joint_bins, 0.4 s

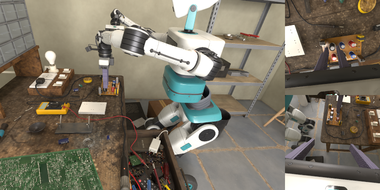R joints 66 65 -38 87 -66 103 -61, 454 -315 167, 2 62 -79, 100 -3 0, 128. L joints 106 8 -107 80 109 -79 67, 480 -1 51, 0 0 -100, -1 -100 0, 27. Torso joints 212. Base. Camera 384 824 486, -12 -85 -51, -99 9 9

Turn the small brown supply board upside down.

128 128 128 128 128 128 128 255 140 122 129 122 141 122 184 134 129 128 128 128
